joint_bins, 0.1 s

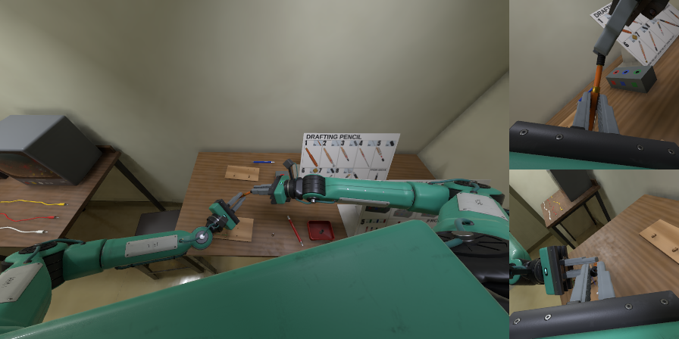R joints 34 62 -70 128 -138 17 -150, 455 -106 195, 43 80 -42, 76 -58 -31, 10. L joints 46 35 -102 112 -63 -39 -110, 468 -46 142, 64 -77 -9, -62 -44 -65, 12. Torso joints 741. Camera 128 -19 746, 60 -15 -78, -24 -97 0

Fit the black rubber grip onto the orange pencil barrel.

128 128 128 128 128 128 128 0 128 128 128 128 128 128 128 0 128
